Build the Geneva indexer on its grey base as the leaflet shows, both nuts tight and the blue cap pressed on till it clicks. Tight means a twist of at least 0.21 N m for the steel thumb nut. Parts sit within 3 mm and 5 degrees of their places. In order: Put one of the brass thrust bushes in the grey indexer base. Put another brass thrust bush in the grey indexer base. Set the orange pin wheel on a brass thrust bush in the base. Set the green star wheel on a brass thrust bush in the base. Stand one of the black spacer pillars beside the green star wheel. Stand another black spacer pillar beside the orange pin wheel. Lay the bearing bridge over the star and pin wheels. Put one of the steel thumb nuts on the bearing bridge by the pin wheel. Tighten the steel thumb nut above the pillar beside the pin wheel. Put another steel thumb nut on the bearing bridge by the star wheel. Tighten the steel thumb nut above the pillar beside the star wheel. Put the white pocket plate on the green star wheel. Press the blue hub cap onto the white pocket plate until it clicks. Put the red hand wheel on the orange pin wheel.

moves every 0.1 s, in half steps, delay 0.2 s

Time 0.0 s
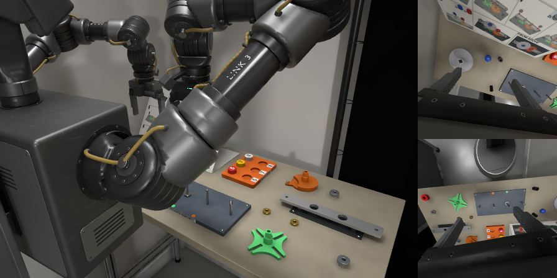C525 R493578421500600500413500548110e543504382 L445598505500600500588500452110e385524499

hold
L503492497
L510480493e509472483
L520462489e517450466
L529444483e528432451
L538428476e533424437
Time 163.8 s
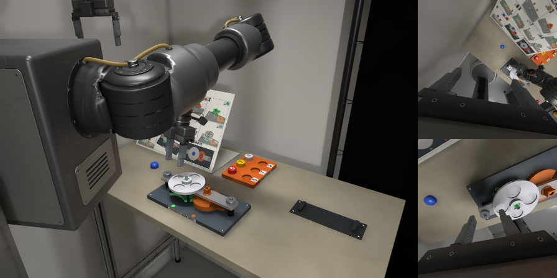C525 R468625469483597484568500426052e525527445 L416535494500600500599500484110e371470447

R436526595511528486500e391520545
R438530594510526484500e382530541
R440532591510524484500e383534533
R446536580509522487500e387540523
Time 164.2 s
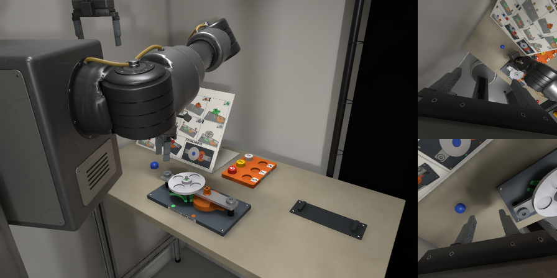C525 R456630488491599494553499415052e505530455 L416535494500600500599500484110e371470447

R460534562508518490500
R477534537506512493500
R490526518503506497500
hold
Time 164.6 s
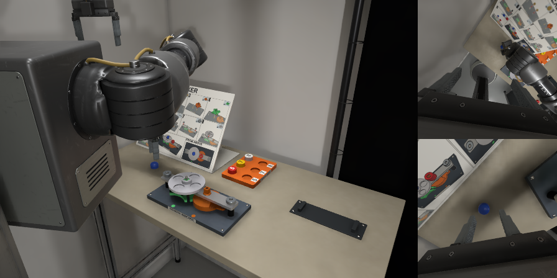C525 R446636502499600499541500409052e484537460 L416535494500600500599500484110e371470446

hold
hold
hold
R497510499
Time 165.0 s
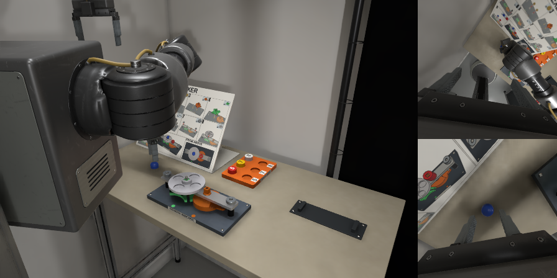C525 R446639503500600500539500408052e480540461 L416535494500600500599500484110e371470446

R497522499
R499536498
R500540500
R500536500
R500528500
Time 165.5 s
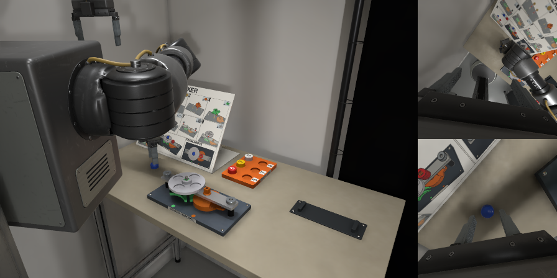C525 R445643503500600500539500408052e479543461 L416535494500600500599500484110e371470447

R500516500
hold
hold
R500498500500500500460
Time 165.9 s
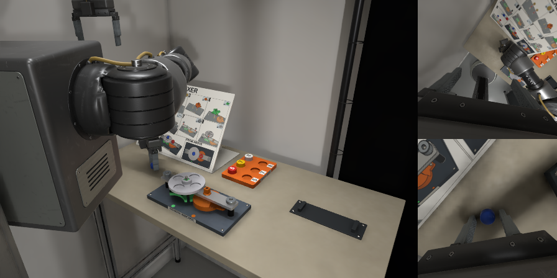C525 R445649503500600500539500408052e477547461 L416535494500600500599500484110e371470447

R500498500500500500460
R500498500500500500460
hold
R502500499500500500462
hold
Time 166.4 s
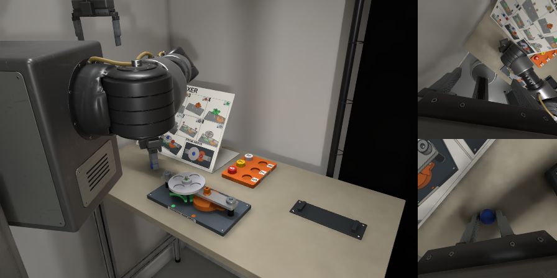C525 R445649503500600500539500408032e477547461 L416535494500600500599500484110e371470447

R500498500
R501484497
R504466494500502500500
R514444478500506500500
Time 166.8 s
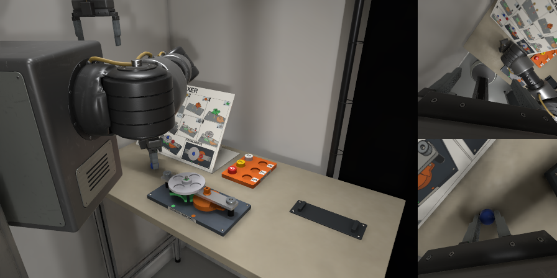C525 R445648503500600500539500408031e478547461 L416535494500600500599500484110e371470447

R527432459500512500500
R544432438500518500500e591440487
R556442420500524500500e598448479
R564456409498526501500
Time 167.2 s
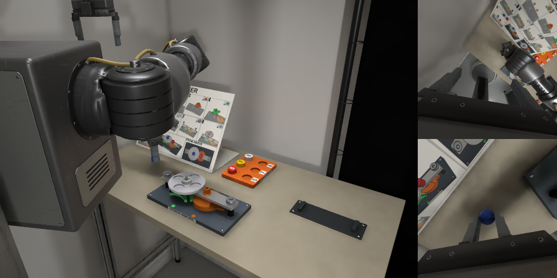C525 R449637498500600501534501406031e485540460 L416535494500600500599500484110e371470447

R566466404498526501500
R568472403497528499500
R566472404497528499500
R566472404497528499500e585478455
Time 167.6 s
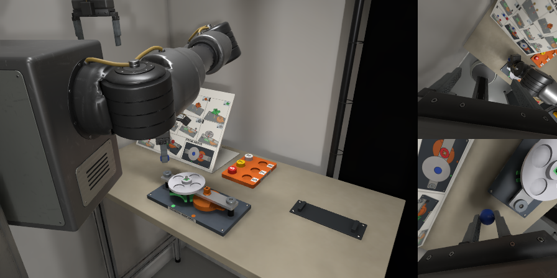C525 R461629480500600501517501402031e506532455 L416535494500600500599500484110e371470447

R564474405498528501500e579478451
R561482408498526501500
R555492418498524501500
R541506440497516499500
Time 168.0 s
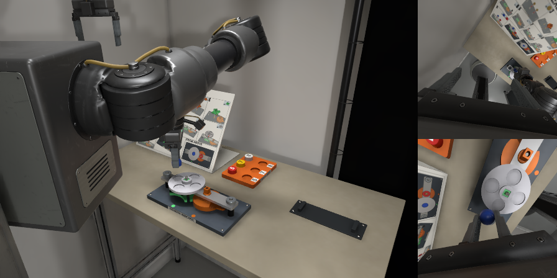C525 R474624462500600501498501400031e523527446 L416535494500600500599500484110e371470447

R524516465497510499500
R510514484
hold
R498500501
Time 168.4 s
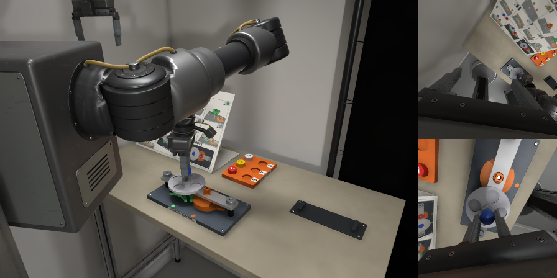C525 R481625451500600500488500401031e533528439 L416535494500600500599500484110e371470446

hold
hold
R500506500
R497512499
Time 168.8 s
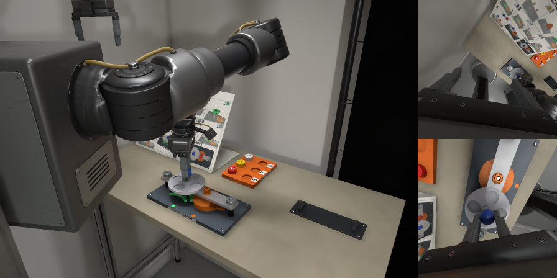C525 R481625451500600500488500401031e534529439 L416535494500600500599500484110e371470446

R497514499
R497514499
R500516500
R500518500
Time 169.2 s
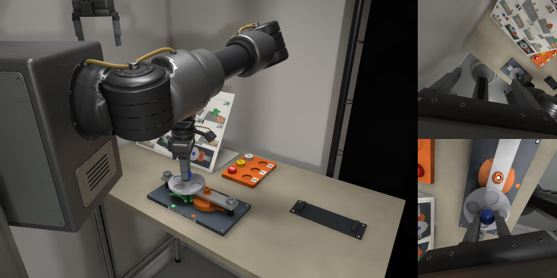C525 R481627451500600500488500401031e533530440 L416535494500600500599500484110e371470446

R500520500
R500516500
R500516500
hold
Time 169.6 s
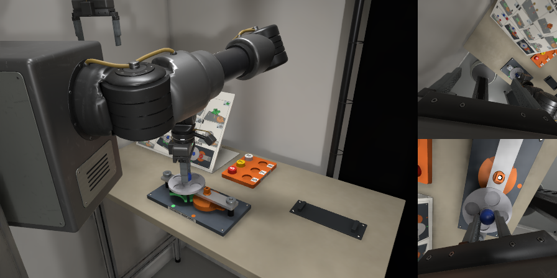C525 R481630451500600500488500401031e533533440 L416534494500600500599500484110e371470447

R500510500
R499504498
R499498498
R500494500
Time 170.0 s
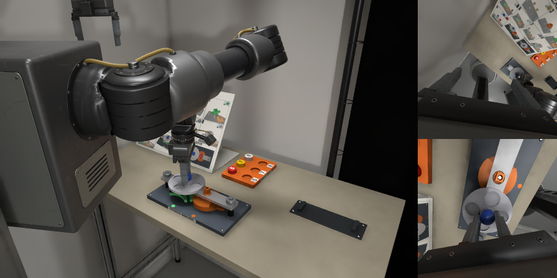C525 R481630451500600500488500401031e533533440 L416535494500600500599500484110e371470447

hold
hold
hold
hold
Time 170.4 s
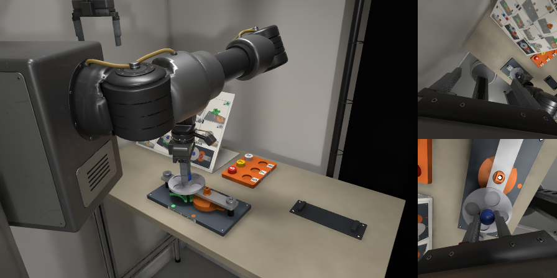C525 R481630451500600500488500401031e533533440 L416535494500600500599500484110e371470446

R500494500500500500517
hold
hold
hold
R499498498
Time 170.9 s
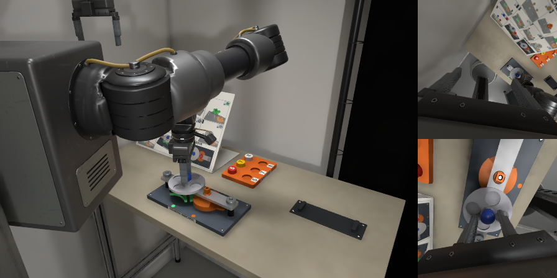C525 R481629452500600500488500401048e533532440 L416535494500600500599500484110e371470446

R501484497
R506468493
R522458477
R539458456500502500500e540464458
